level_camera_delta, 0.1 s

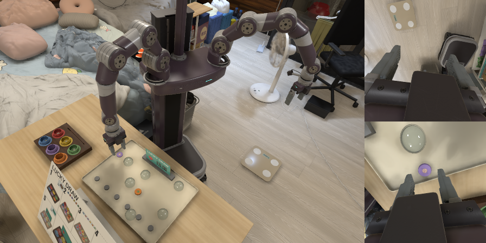R -260 968 702, 5 100 -6, -74 0 -67, 48. L 686 830 990, 0 100 0, -88 0 -48, 94. Base. Camera 1023, 5 73 69, 100 -7 0

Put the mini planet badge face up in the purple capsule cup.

R501516501500500500500 L500500500
